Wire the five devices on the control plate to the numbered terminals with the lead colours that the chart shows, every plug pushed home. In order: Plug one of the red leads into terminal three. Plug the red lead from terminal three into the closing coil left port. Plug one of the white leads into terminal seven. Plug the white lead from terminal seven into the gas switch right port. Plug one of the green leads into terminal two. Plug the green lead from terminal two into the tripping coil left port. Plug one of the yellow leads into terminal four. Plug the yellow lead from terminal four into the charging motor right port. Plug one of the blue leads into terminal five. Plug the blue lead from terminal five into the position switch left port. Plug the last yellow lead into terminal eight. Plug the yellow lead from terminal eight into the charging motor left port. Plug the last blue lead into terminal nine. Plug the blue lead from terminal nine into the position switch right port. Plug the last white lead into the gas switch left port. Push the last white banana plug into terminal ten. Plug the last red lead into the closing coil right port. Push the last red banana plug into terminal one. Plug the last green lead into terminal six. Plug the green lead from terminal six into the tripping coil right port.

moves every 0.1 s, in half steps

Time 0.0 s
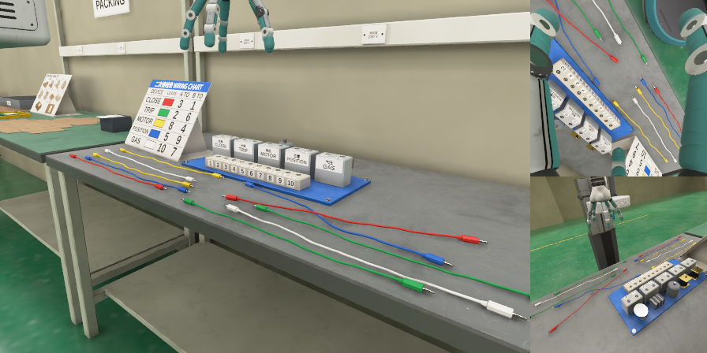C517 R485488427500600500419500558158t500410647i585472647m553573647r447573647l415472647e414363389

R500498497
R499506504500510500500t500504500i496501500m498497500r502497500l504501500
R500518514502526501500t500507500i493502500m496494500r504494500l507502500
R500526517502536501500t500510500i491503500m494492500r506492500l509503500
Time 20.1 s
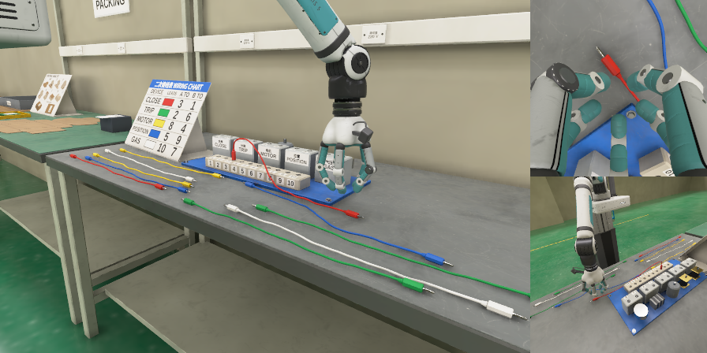C517 R547559430506600493430509571038t500473646i526492646m516522646r484522646l474491646e470431406

R516556477
R511560481
R505544493
R498528499
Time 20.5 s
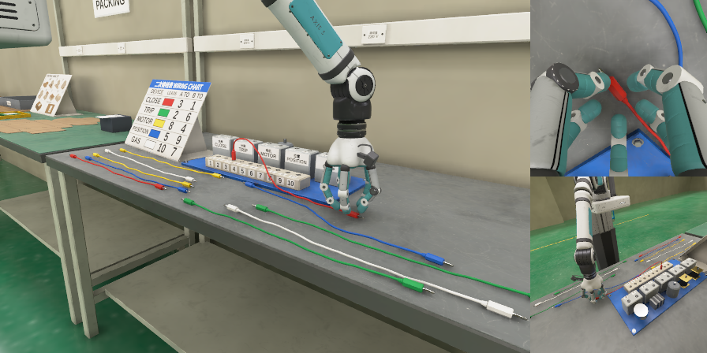C517 R550571427506600494430508571038t500473646i526492646m516522646r484522646l474491646e472442405

R497518500t500501500i499500500m499499500r500499500l501501500
R496510499t500499500i496501500m497496500r502496500l504502500
R494508501
R494508501i496501500m497496500r503496500l505501500
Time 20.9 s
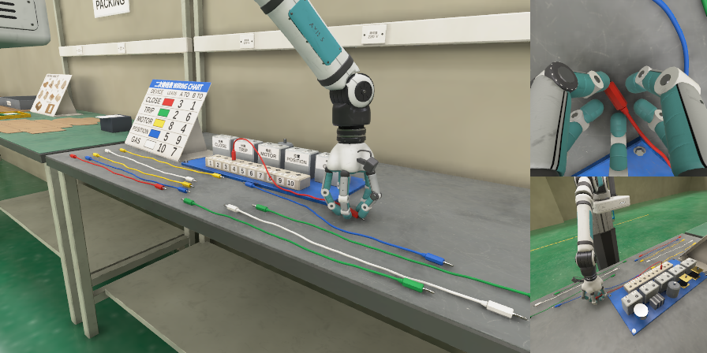C517 R550572427507600494430509571036t500471646i523493646m515519647r485520646l477493647e472444405

Ri496501500m497496500r503497500l505501500
Rt500500501i496501500m496496500r503496500l505501500
Rt500500501i496502500m496496500r503496500l505502500
R496506499t500501500i496502500m496496500r503496500l505502500
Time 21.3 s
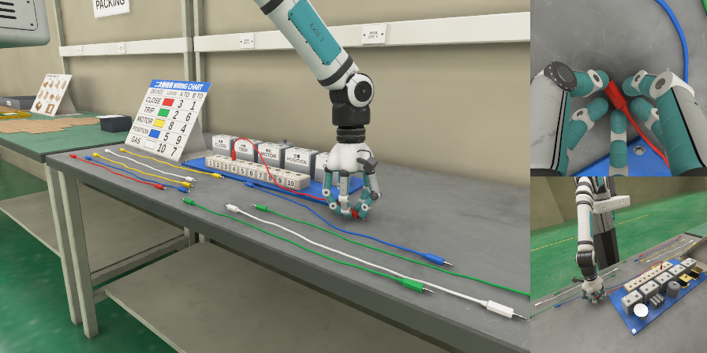C517 R550572427507600494430509571030t500471647i519494647m512516647r489516647l482494647e472445405

Rt500500499i495502500m496496500r503496500l505502500
R496504499t500500499i495501500m496495500r503496500l505502500
Rt500501500i495501500r503496500l505502500
R498502499t500500501i495501500m496495500r503496500l506502500
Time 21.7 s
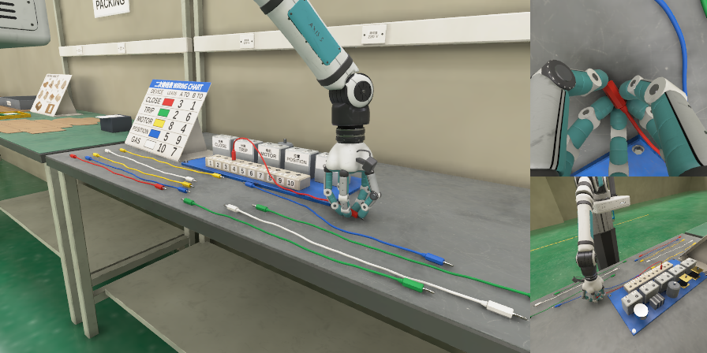C517 R549572427506600494430509571024t500469647i514495647m510512648r491512647l487496647e472444405

R500500497i499500499m495495499r500499499l501500499
R500496497t500510496i487504492m491489492r508489492l513504492
R500490497t500521490i473509481m482477480r517477481l527509480
R498476499t500528485i466511472m479471470r521471472l535512470
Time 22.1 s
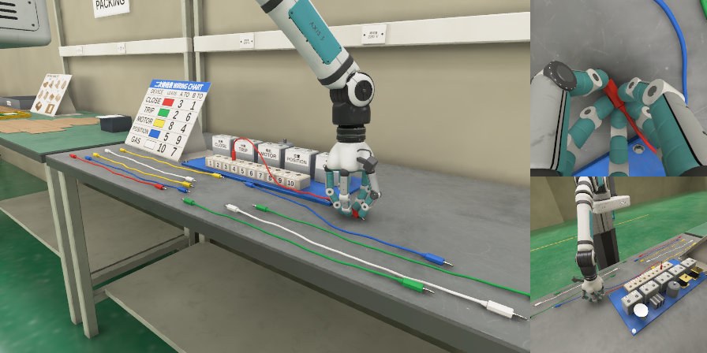C517 R550572427506600494430509571018t500471646i512496646m507509647r494509646l489496647e472443405

R496460499i467511473
R497448500t500521488m480474473r519474474
R498444499
R497462498
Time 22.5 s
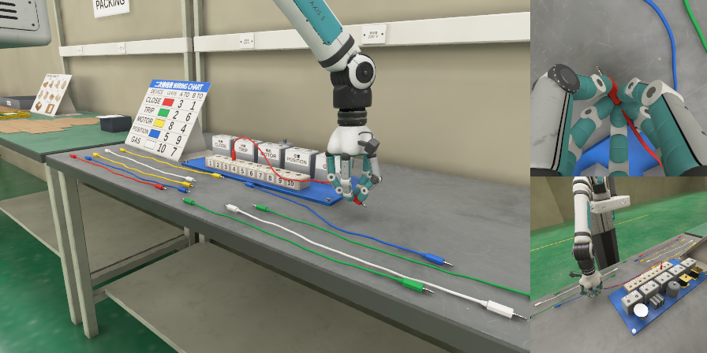C517 R550562427506600494430509571011t500476645i511496646m505506645r496506644l490497647e471434404

Rr518476476l534511471
hold
hold
hold
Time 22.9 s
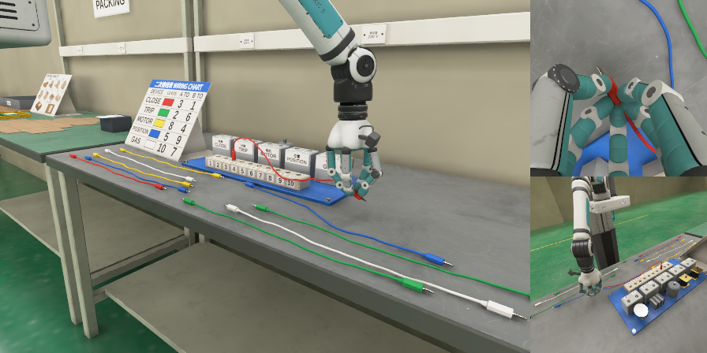C517 R550560427506600494430509571011t500475645i511496646m506506645r495505644l490497647e471433404

hold
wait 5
R497494500
R493476507504502501500
R484454518508504503500
